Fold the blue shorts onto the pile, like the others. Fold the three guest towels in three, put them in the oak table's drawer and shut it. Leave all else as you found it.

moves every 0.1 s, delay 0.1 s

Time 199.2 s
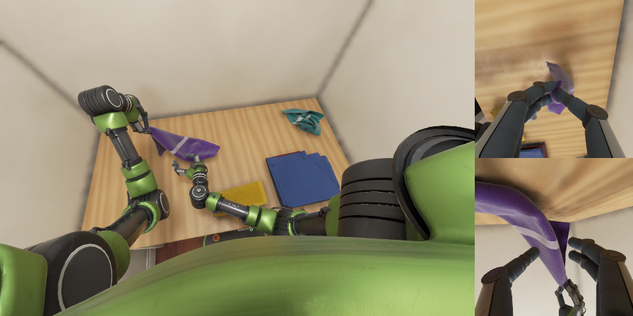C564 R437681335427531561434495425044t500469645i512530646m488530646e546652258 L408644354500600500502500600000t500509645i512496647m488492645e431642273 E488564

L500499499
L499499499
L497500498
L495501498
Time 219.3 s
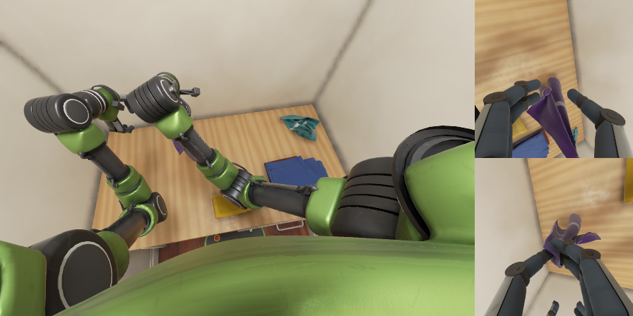C564 R453610351492593536512537408000t500495646i512504646m488505648e504633286 L411614342493594533515468594040t500530645i512472646m488472646e429643271 E488564

R498496498502500500500 L481491491500502501500
R497494497 L473490488
R496493497502500500500 L468491486500502501500
R496493497502500500500 L468494485499502500500
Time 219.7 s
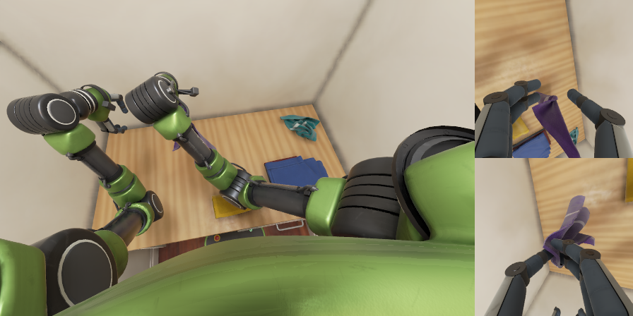C564 R452609351492592538512539409000t500495646i512504646m488505648e504632286 L405611340493594534516468593040t500530645i512472646m488472646e425642271 E488564

R496494498502500500500 L469498484499502498500
R496494498502500501500 L472505484498501496500
R497494498 L475512484497500495500
R497494498 L477520484496500494500
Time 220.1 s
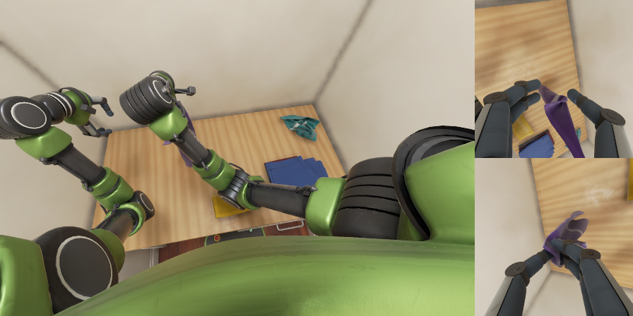C564 R450607350492591540512541409000t500495646i512504646m488505648e502631285 L394611335496595532518469593040t500530645i512472646m488472646e417640269 E488564

R498494498501500500500 L479528484496499494500
R498495498 L481536484496499494500
R498496498501500500500 L484542484496499494500
R499497498 L488543486497500494500
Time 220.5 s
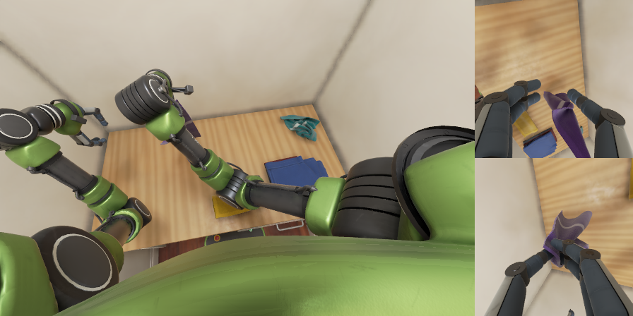C564 R449606350492591541512541410000t500495646i512504646m488505648e501631285 L388618331501596529515471595040t500530645i512472646m488472646e417642264 E488564

L492540488497500495500
R501498499 L495531491
L498522493499500498500
hold
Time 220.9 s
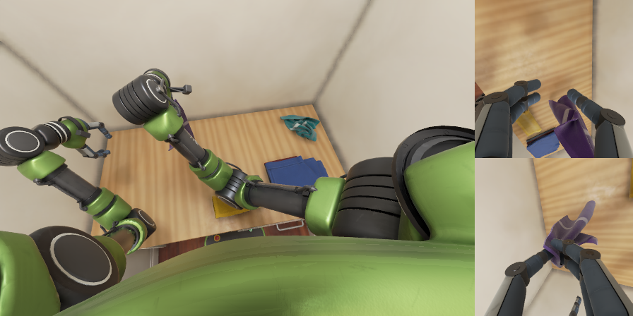C564 R448605350492591541512542410000t500495646i512504646m488505648e501630286 L384632327507597525513474596040t500530645i512472646m488472646e421646256 E488564

hold
L501501499
hold
hold
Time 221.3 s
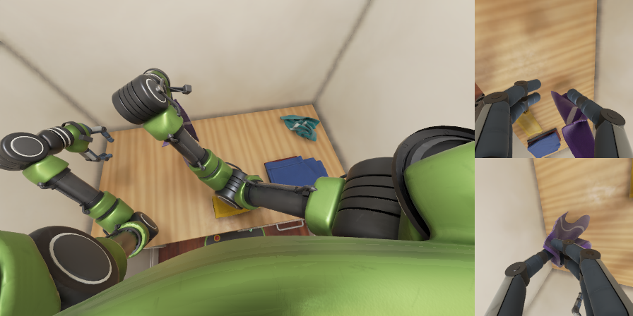C564 R448605350492591541512542410000t500495646i512504646m488505648e501630285 L384635326508596525513474596040t500530645i512472646m488472646e422647255 E488564

hold
hold
hold
hold
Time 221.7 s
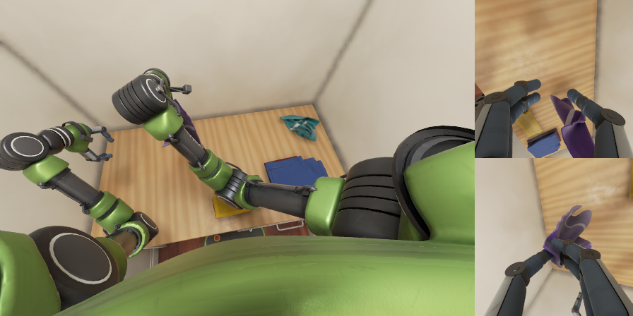C564 R448605350492591541512542410000t500495646i512504646m488505648e501630285 L384635326508596525513474596040t500530645i512472646m488472646e422647255 E488564

hold
hold
hold
hold
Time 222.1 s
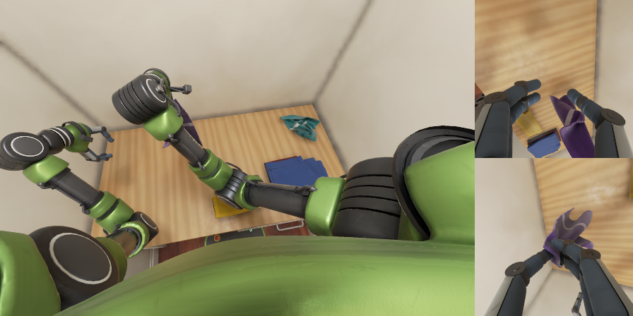C564 R448605350492591541512542410000t500495646i512504646m488505648e501630285 L384635327508596525513474596040t500530645i512472646m488472646e422647255 E488564

hold
hold
hold
hold
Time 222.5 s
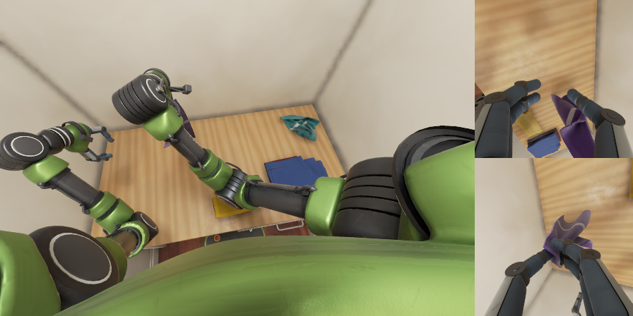C564 R448605350492591541512542410000t500495646i512504646m488505648e501630285 L384635327508596525513474596040t500530645i512472646m488472646e422647255 E488564

hold
hold
hold
hold
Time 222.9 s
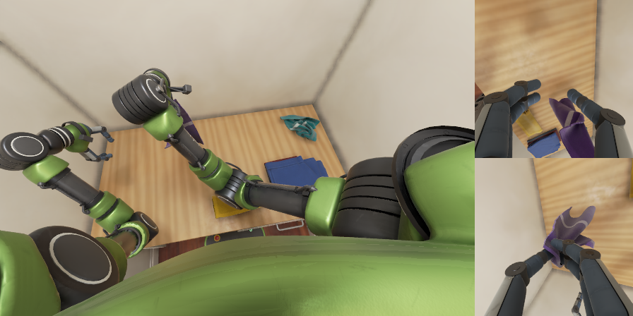C564 R448605350492591541512542410000t500495646i512504646m488505648e501630285 L384635327508596525513474596040t500530645i512472646m488472646e422647255 E488564

hold
hold
hold
hold
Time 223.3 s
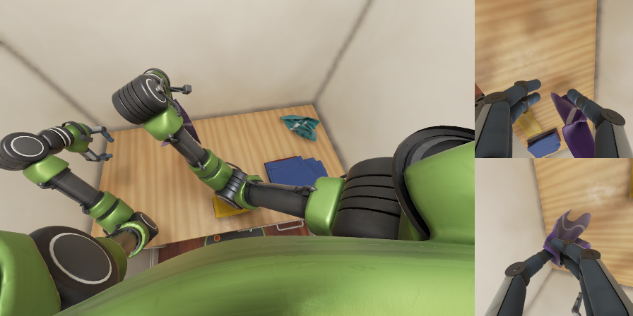C564 R448605350492591541512542410000t500495646i512504646m488505648e501630285 L384635327508596525513474596040t500530645i512472646m488472646e422647255 E488564

hold
hold
hold
hold
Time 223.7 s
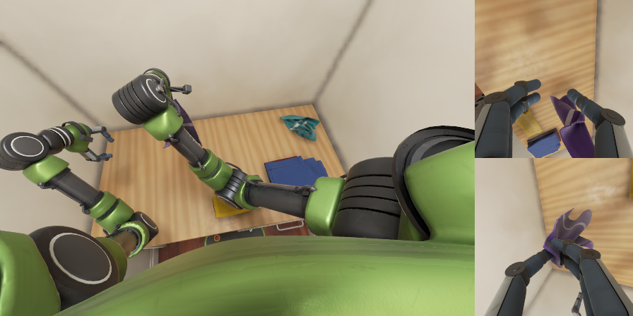C564 R448605350492591541512542410000t500495646i512504646m488505648e501630285 L384635327508596525513474596040t500530645i512472646m488472646e422647255 E488564

hold
hold
hold
hold
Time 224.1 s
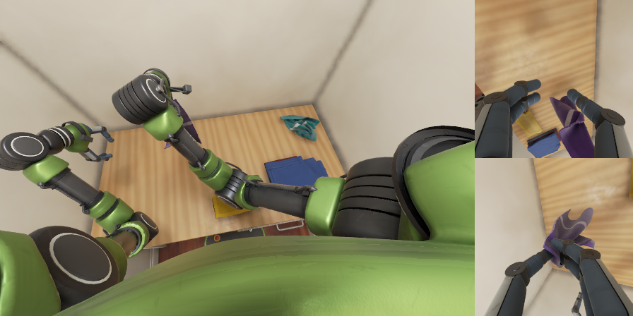C564 R448605350492591541512542410000t500495646i512504646m488505648e501630285 L384635327508596525513474596040t500530645i512472646m488472646e422647255 E488564

hold
hold
hold
hold
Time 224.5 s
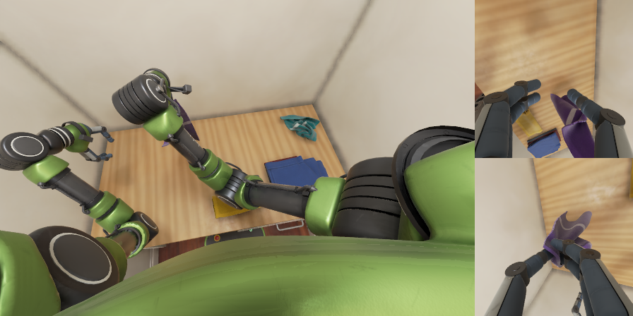C564 R448605350492591541512542410000t500495646i512504646m488505648e501630285 L384635327508596525513474596040t500530645i512472646m488472646e422647255 E488564

hold
hold
hold
hold
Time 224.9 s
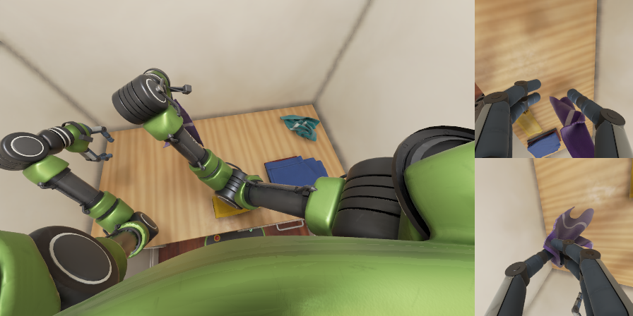C564 R448605350492591541512542410000t500495646i512504646m488505648e501630285 L384635327508596525513474596040t500530645i512472646m488472646e422647255 E488564

hold
hold
hold
hold
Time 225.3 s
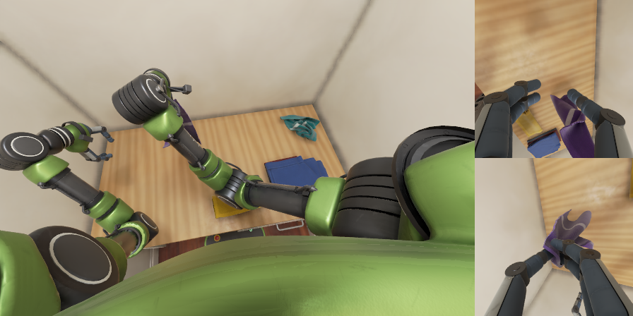C564 R448605350492591541512542410000t500495646i512504646m488505648e501630285 L384635327508596525513474596040t500530645i512472646m488472646e422647255 E488564

hold
hold
hold
hold
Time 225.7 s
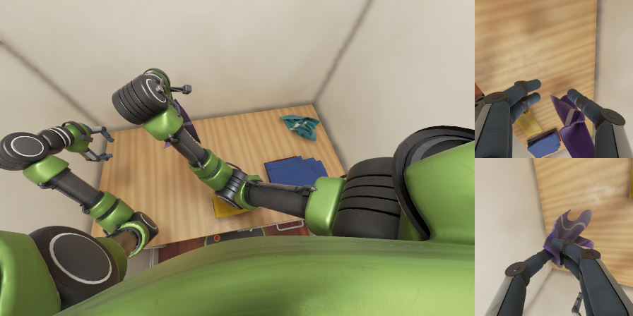C564 R448605350492591541512542410000t500495646i512504646m488505648e501630285 L384635327508596525513474596040t500530645i512472646m488472646e422647255 E488564

hold
hold
hold
hold
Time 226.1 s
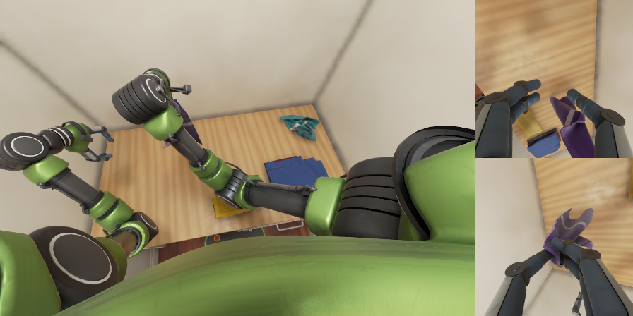C564 R448605350492591541512542410000t500495646i512504646m488505648e501630285 L384635327508596525513474596040t500530645i512472646m488472646e422647255 E488564

hold
hold
hold
hold
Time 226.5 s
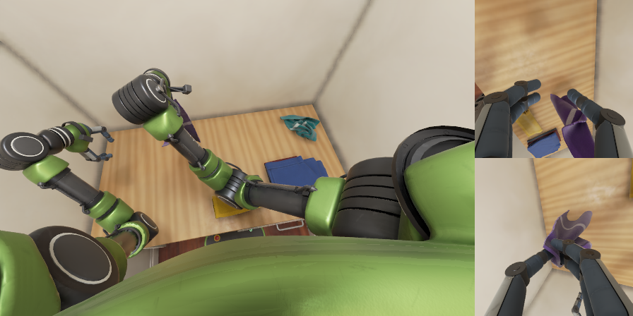C564 R448605350492591541512542410000t500495646i512504646m488505648e501630285 L384635327508596525513474596040t500530645i512472646m488472646e422647255 E488564

hold
hold
hold
hold
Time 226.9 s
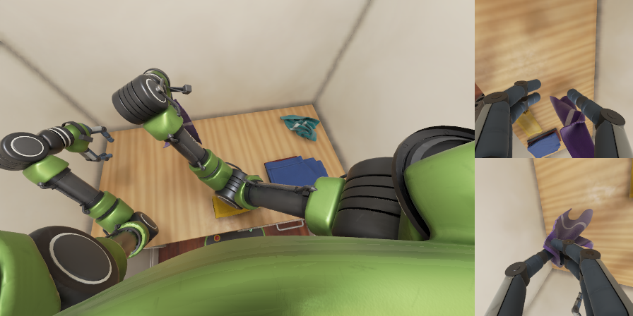C564 R448605350492591541512542410000t500495646i512504646m488505648e501630285 L384635327508596525513474596040t500530645i512472646m488472646e422647255 E488564

hold
hold
hold
hold
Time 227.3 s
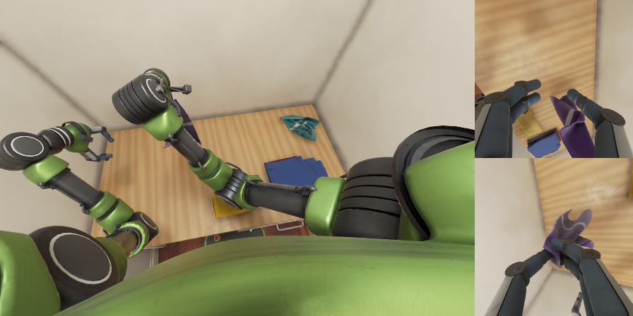C564 R448605350492591541512542410000t500495646i512504646m488505648e501630285 L384635327508596525513474596040t500530645i512472646m488472646e422647255 E488564

hold
hold
hold
hold
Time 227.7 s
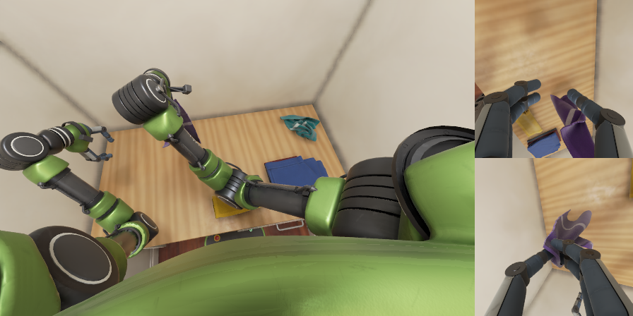C564 R448605350492591541512542410000t500495646i512504646m488505648e501630285 L384635327508596525513474596040t500530645i512472646m488472646e422647255 E488564

hold
hold
hold
hold
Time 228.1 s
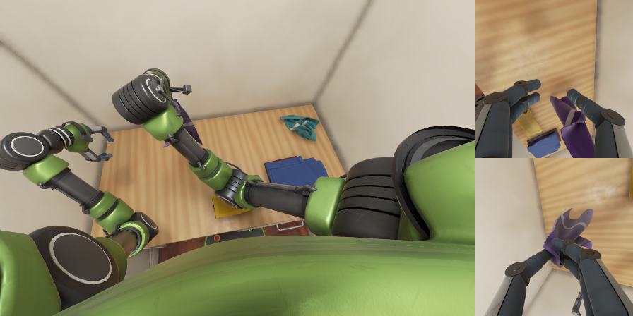C564 R448605350492591541512542410000t500495646i512504646m488505648e501630285 L384635327508596525513474596040t500530645i512472646m488472646e422647255 E488564

hold
hold
hold
hold
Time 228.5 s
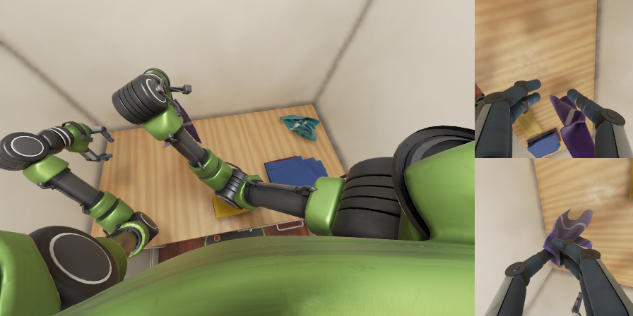C564 R448605350492591541512542410000t500495646i512504646m488505648e501630285 L384635327508596525513474596040t500530645i512472646m488472646e422647255 E488564

hold
hold
hold
hold
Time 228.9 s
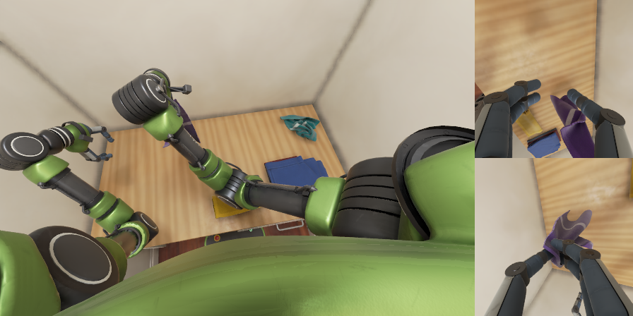C564 R448605350492591541512542410000t500495646i512504646m488505648e501630285 L384635327508596525513474596040t500530645i512472646m488472646e422647255 E488564

hold
hold
hold
hold
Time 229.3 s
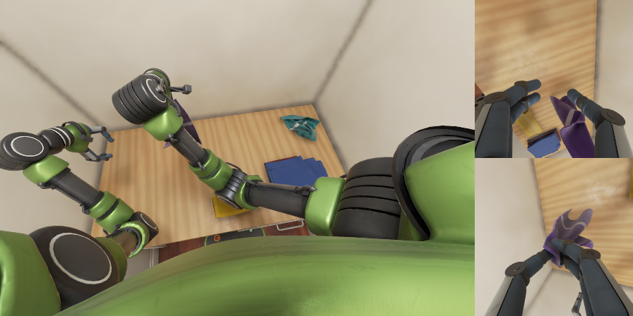C564 R448605350492591541512542410000t500495646i512504646m488505648e501630285 L384635327508596525513474596040t500530645i512472646m488472646e422647255 E488564

hold
hold
hold
hold
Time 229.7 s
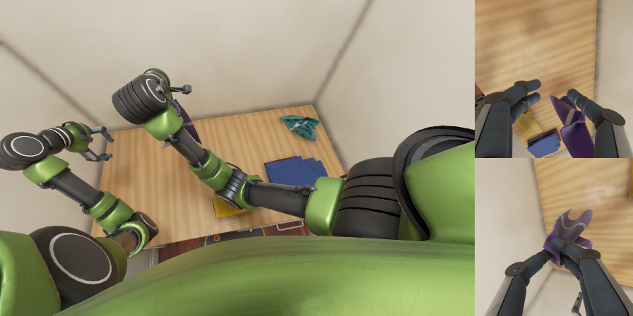C564 R448605350492591541512542410000t500495646i512504646m488505648e501630285 L384635327508596525513474596040t500530645i512472646m488472646e422647255 E488564

hold
hold
hold
R501499500 L503498499501499500500t500505500i500495500m500495500
R500499503501501500500 L505498500502499499500
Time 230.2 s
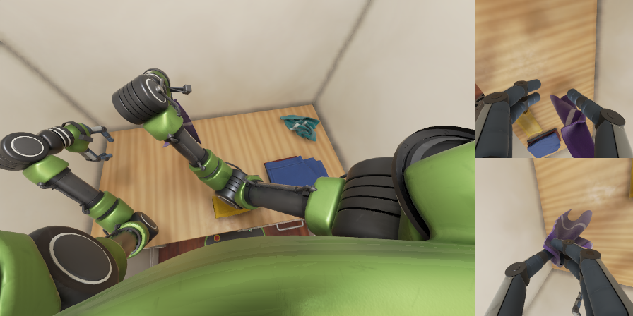C564 R448605350492591541512542410000t500495646i512504646m488505648e501630285 L384635327508596525513474596042t500530645i512471646m488471646e422647255 E488564

R499499507501503500500 L510497501504498498500t500504500
R499499512500505500500 L514496503507498496500
R498499517500507500500 L520495506511496495500
R497498521500509500500 L524495508513495493500
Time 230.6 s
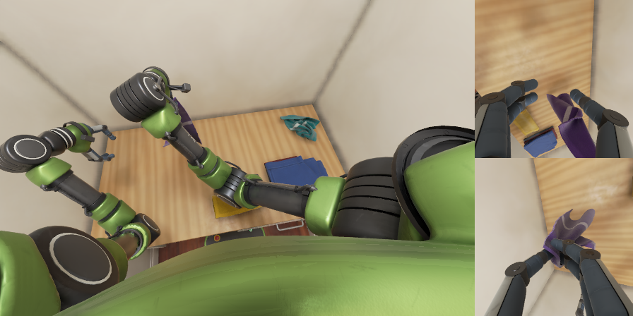C564 R447605353493591542509542410000t500495646i512504646m488505648e500629286 L386634327510595530511469595050t500534645i512467646m488467646e423647253 E488564

R496499522500510500500 L528495510515495492500
R496499522501511501500 L529496511516495492500
R496499520501511501500 L530497512517495492500
R497499518501510500500 L530498513516494492500
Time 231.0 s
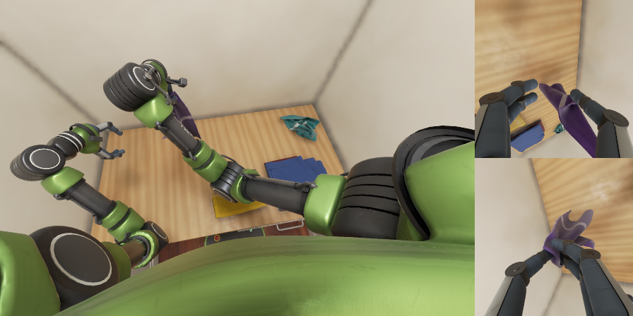C564 R446605361498591542497542409000t500495646i512504646m488505648e497625290 L396633332516587547501452588050t500534645i512467646m488467646e433651245 E488564

R498498516500509500500 L530499514516494492500
R498499513500508500500 L530500515515494491500
R499499512500507500500 L530502517515495491500
R499499510500507500500 L530503518514495490500
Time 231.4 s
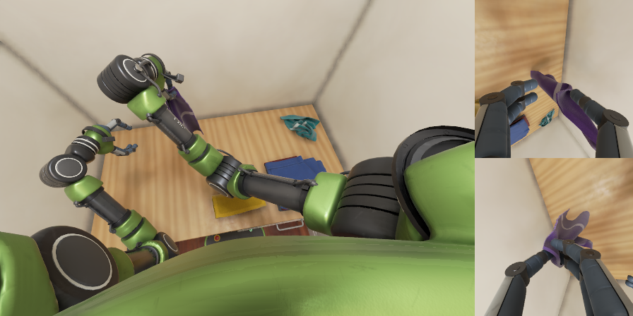C564 R444605366502591542489542410000t500495646i512504646m488505648e494621293 L405632337520576562491439578050t500534645i512467646m488467646e442652237 E488564

R499499509500506500500 L529504520514495490500
R499498508501506501500 L529505521513495490500
R500499506501505501500 L526506520512496492500
R500499504500504501500 L523505517510496493500
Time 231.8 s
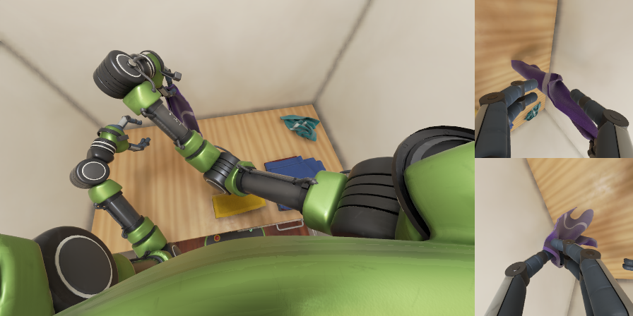C564 R444605369505591542483542411000t500495646i512504646m488505648e493619294 L413634344524564573480430568050t500534645i512467646m488467646e448652230 E488564

R501499502500503500500 L517504512507497495500
L512503508505498496500
hold
L504500502
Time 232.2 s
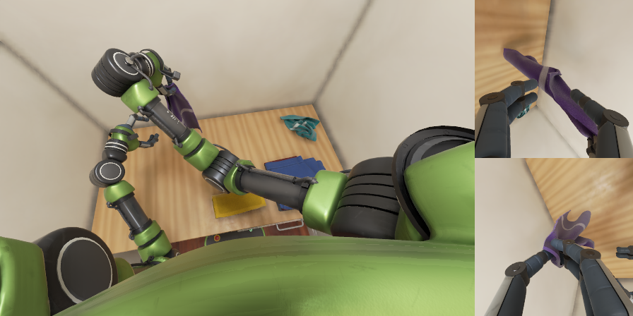C564 R444605370506591542481542411000t500496646i512504646m488505648e492618295 L418635348525558578474427563050t500534645i512467646m488467646e449652227 E488564

hold
hold
hold
hold
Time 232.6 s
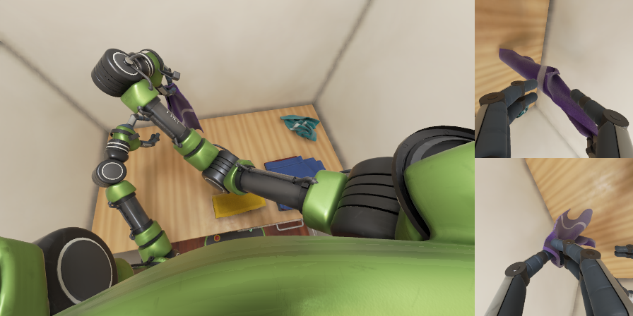C564 R444605370506591542481542411000t500496646i512504646m488505648e492618295 L418635348526557578474426563050t500534645i512467646m488467646e449652227 E488564

hold
hold
hold
hold
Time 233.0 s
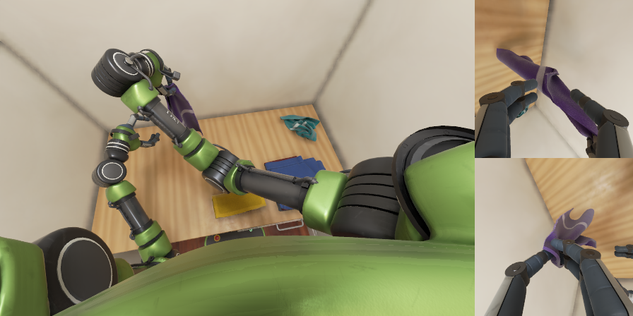C564 R444605370506591542481542411000t500496646i512504646m488505648e492618295 L418635348526557578474426563050t500534645i512467646m488467646e449652227 E488564

hold
hold
hold
hold
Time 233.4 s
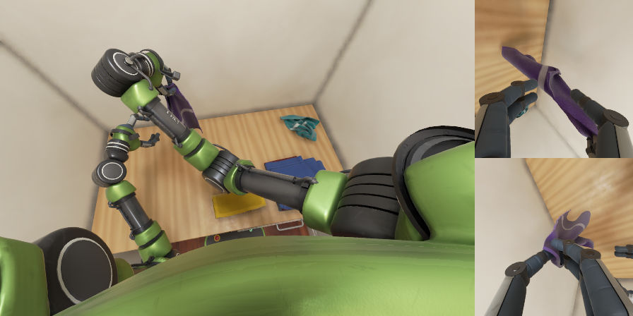C564 R444605370506591542481542411000t500496646i512504646m488505648e492618295 L418635348526557578474426563050t500534645i512467646m488467646e449652227 E488564

hold
hold
hold
hold
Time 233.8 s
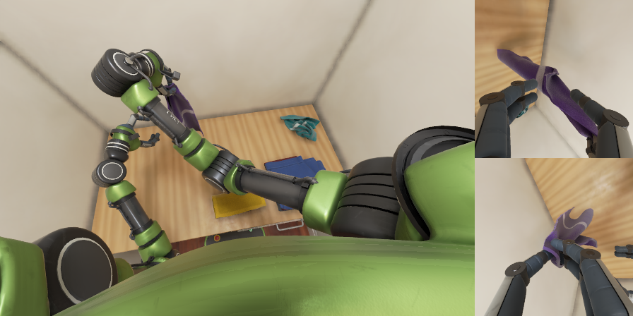C564 R444605370506591542481542411000t500496646i512504646m488505648e492618295 L418635348526557578474426563050t500534645i512467646m488467646e449652227 E488564

hold
hold
hold
hold
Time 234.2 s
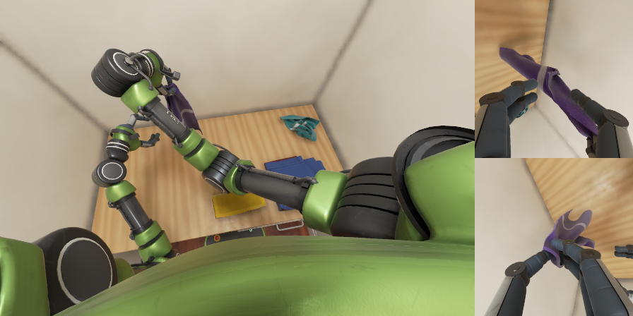C564 R444605370506591542481542411000t500496646i512504646m488505648e492618295 L418635348526557578474426563050t500534645i512467646m488467646e449652227 E488564

hold
hold
hold
hold
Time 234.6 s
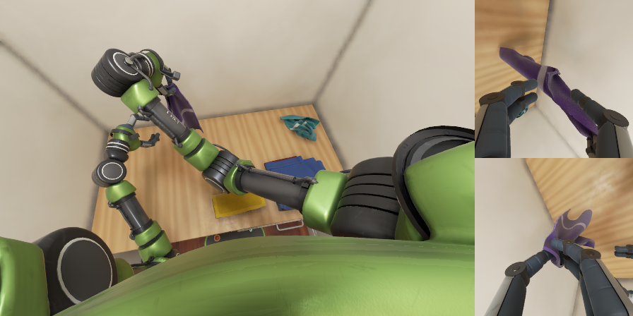C564 R444605370506591542481542411000t500496646i512504646m488505648e492618295 L418635348526557578474426563050t500534645i512467646m488467646e449652227 E488564

hold
hold
hold
hold
